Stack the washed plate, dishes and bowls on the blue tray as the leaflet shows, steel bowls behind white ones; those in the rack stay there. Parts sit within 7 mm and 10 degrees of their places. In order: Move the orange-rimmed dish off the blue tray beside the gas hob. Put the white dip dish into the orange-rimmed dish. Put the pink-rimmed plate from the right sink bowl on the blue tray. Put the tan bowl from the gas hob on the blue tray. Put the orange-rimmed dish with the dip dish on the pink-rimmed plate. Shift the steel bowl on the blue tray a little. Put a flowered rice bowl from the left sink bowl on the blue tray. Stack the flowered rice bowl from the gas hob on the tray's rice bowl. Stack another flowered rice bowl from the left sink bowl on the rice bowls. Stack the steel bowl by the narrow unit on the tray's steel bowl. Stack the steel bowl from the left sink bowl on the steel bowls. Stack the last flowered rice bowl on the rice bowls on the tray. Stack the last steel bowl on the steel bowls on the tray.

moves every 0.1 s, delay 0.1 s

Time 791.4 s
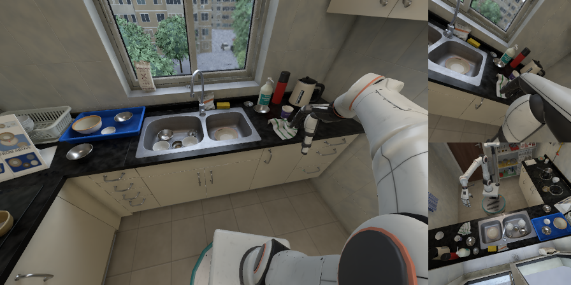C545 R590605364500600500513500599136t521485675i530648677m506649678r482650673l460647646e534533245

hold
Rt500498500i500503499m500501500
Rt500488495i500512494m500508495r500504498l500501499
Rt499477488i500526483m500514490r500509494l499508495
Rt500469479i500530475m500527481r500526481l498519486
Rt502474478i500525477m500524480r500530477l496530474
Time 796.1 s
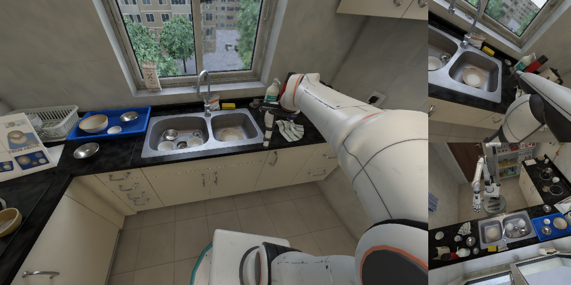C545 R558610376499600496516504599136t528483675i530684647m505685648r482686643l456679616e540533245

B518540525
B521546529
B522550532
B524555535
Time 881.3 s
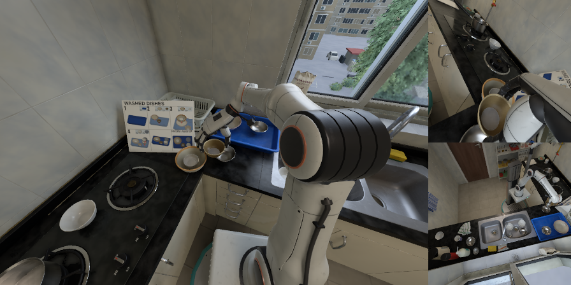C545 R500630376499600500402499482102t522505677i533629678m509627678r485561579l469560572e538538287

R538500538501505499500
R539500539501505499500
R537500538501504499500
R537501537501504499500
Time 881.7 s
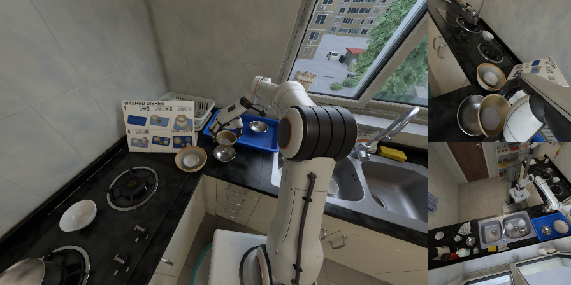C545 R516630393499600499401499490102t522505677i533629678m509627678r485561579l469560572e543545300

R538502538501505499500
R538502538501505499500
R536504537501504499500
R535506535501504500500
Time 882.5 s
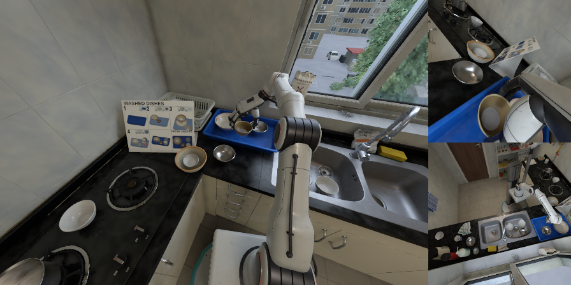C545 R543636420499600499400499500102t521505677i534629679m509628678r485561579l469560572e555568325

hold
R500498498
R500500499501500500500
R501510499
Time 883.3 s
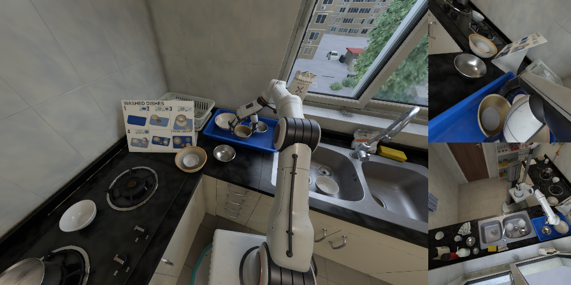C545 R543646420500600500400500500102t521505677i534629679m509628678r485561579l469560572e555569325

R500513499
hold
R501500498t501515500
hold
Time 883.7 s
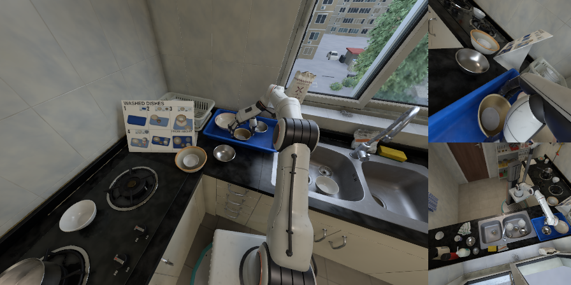C545 R543651420500600500400500500102t520505677i534629679m509628678r485561579l469560572e555570326

hold
R500500499t501511501i499495500m500494500
Rt500504500i500498500m500498500
Rt500499500i500501500m500501500
Rt500499500i500502500
Rt500498500i500502500m500502500
Rt500498500i500502500m500503500
Rt500494500i500506500m500507500r500499502l500499502
hold
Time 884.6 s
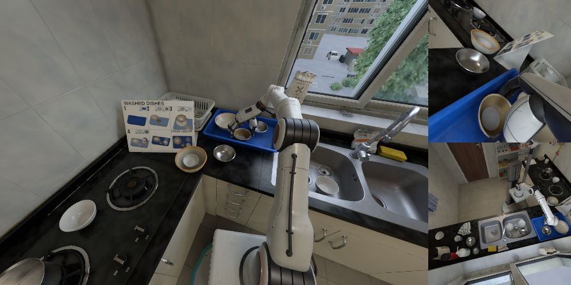C545 R543651420500600500400500500107t520502676i534631678m509630678r485561579l469560572e555570326

Rt501496500i500503500r500497508l501497507
Rr500498506l501498504
Rr501496507l501498508
Rr501498505
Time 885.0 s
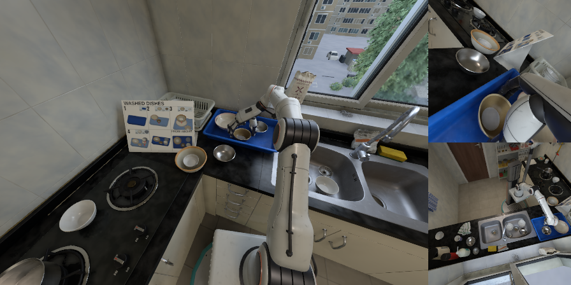C545 R543651420500600500400500500118t521497676i534636678m509636678r486558586l469557578e555570326

R500498499i500501500l501499506
Rr500500503
R501496499r499501502
R501488499r499501502
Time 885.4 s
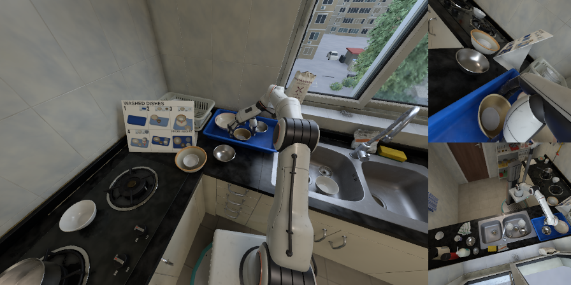C545 R543651420500600500400500500119t521496676i534637678m509636678r487556591l470555584e555570326

R500479499
R500469499r500501501
R500464499
R500469499r500500501
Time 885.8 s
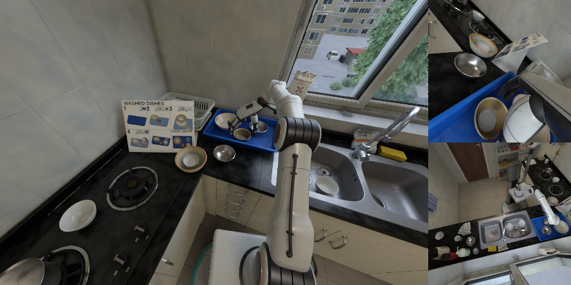C545 R543642420500600501400500500119t521496676i534637678m509636678r486557593l470555585e555568325

R500478499
R500489499
hold
hold
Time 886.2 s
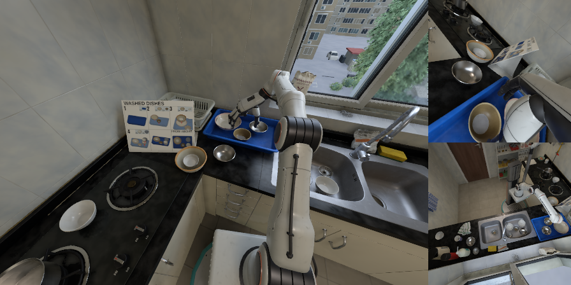C545 R543633420500600501400500500119t521496676i534637678m509636678r486557594l470555585e555568324

hold
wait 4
R500499498
hold
hold
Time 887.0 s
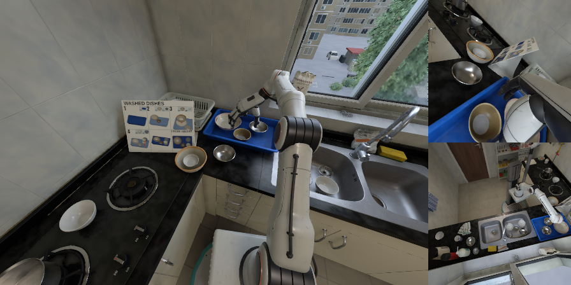C545 R543633420500600500400500500119t521496676i534637678m509636678r486557594l470555585e555568324

hold
Rt500498500i499503499m500501500
Rt500486498i499516493m500510497r500501508l501500502
Rt499470491i498529485m499526489r497516539l501499520
Rt501461480i497538476m498537480r494564563l495529557
Rt504466477i497532477m497534478r494613544l488589554
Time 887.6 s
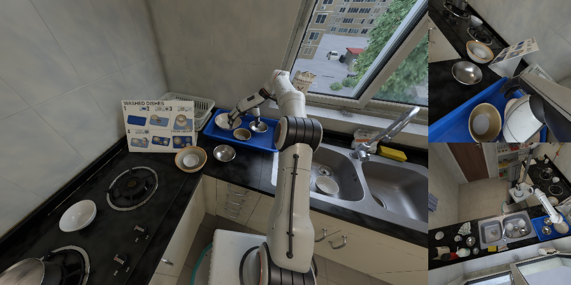C545 R543633420500600500400500500136t521482674i533652672m509647674r486558607l471554590e555568324

Rt500480483r497603513l484618513
Rt499491489i499508492m499511490r503560490l490594474
R501499499m500506494r503519492l498538475
Rm500504496r502513493l501510489
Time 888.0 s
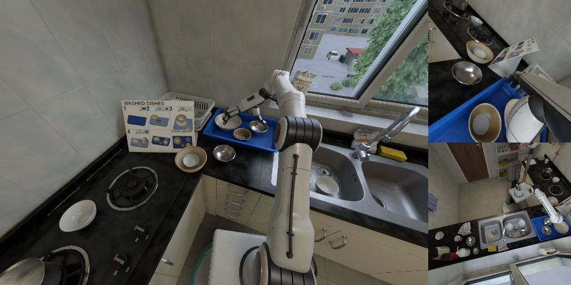C545 R543633420500600500400500500136t522448651i530684649m506681652r480673650l455667629e555568324

Rt503506507r500510494
Rt504513511
Rt504513511l500501499
Rt504514510
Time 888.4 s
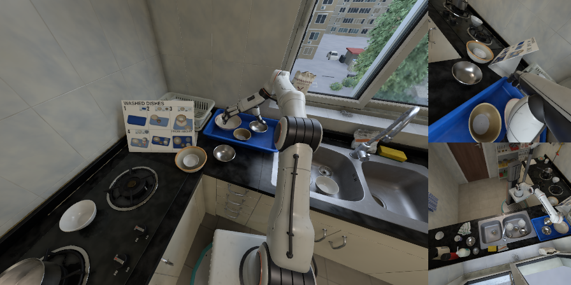C545 R543633420500600500400500500136t524453656i530685647m506685648r482686643l456677619e555568324

Rt504513509
Rt504511507
Rt504510506
Rt503507504
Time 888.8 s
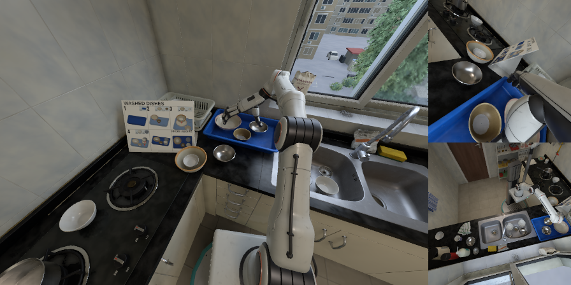C545 R543633420500600500400500500136t529470667i530685647m506685648r482686643l456678618e555568324

Rt503505503
Rt503503502
Rt502502502
Rt502502502
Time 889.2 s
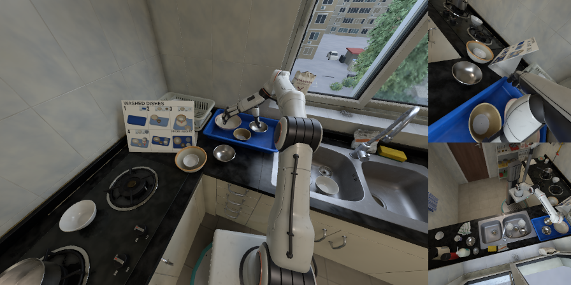C545 R543633420500600500400500500136t533477672i530685647m506685648r482686643l456678618e555568324

Rt502502501
R495499495500501500500t497503502
R487499489t495504502
R476498482500502499500
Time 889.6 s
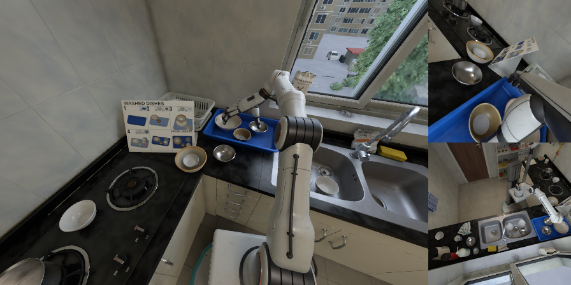C545 R542633419500600500400500501136t535480674i530685647m506685648r482686643l456678618e554567323

R467498475500502498500t496502501
R462497470500503498500
R461497469500503499500
R460498469500503500500
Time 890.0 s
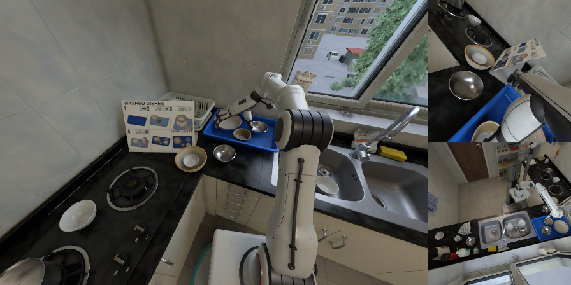C545 R529633410502600500400502504136t528484675i530685647m506685648r482686643l456678618e548554312

R460498469500502499500
R459498469500502499500
R459497468500503500500
R459498468500503500500
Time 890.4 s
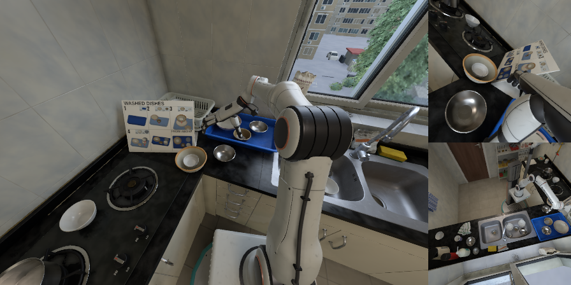C545 R511632397505600500400505509136t528484675i530685647m506685648r482686643l456678618e541544299

R461498469500503499500
R459498469499503499500
R460497469500502500500
R461497469500502500500
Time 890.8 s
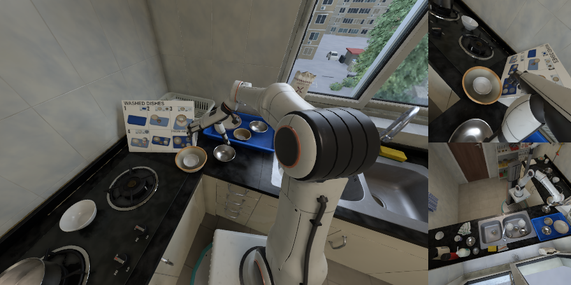C545 R493632383507600499401508514136t528484675i530685647m506685648r482686643l456678618e536538287

R463498470500502500500
R468498475500502500500
R475498480
R485498487500501501500
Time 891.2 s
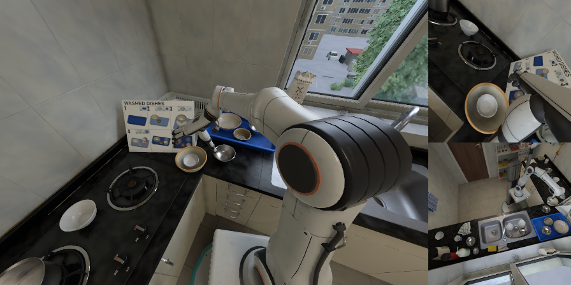C545 R477632371509600499402509517136t528484675i530685647m506685648r482686643l456678618e534535277

R494499494
hold
hold
hold
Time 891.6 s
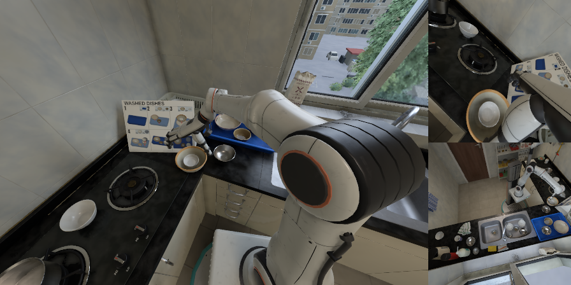C545 R473632368509600499402509518136t528484675i530685647m506685648r482686643l456678618e534535275

hold
hold
R502499500
hold
hold
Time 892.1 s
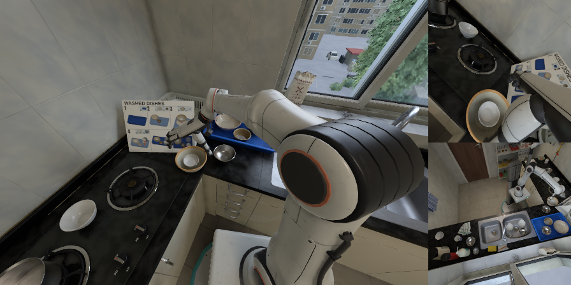C545 R473632368508600499402509518136t528484675i530685647m506685648r482686643l456678618e534535275

hold
R501507498
R501516497
R501526497
R500530497500500500500
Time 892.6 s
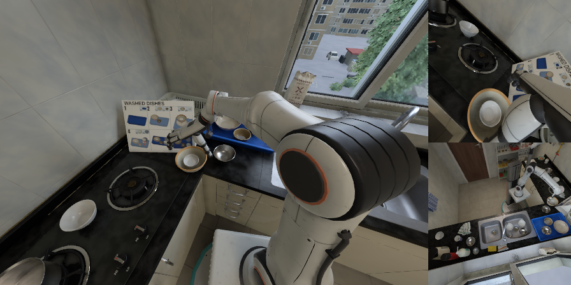C545 R473635368509600499402509518136t528484675i530685647m506685648r482686643l456678618e533535276

R501530497
R501525498
R501518499
R501512499
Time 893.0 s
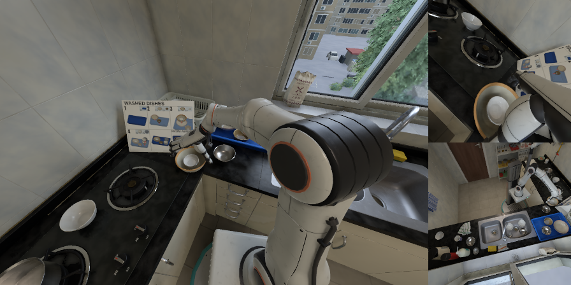C545 R473648367509600498402509518136t528484675i530685647m506685648r482686643l456678618e532536280

R501505499
hold
hold
hold
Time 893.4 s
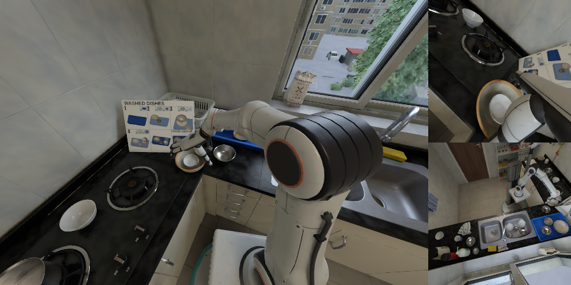C545 R473652367509600498402509518136t528484675i530685647m506685648r482686643l456678618e531537282

Rt493506501i500495505m500495505r500495506l502495506
hold
Rt495506501i500495505m500495505r500494506l502496505
Rt499505501i500496505m500496505r500494506l501497504
Ri500501500m500496505r500494506l501497504
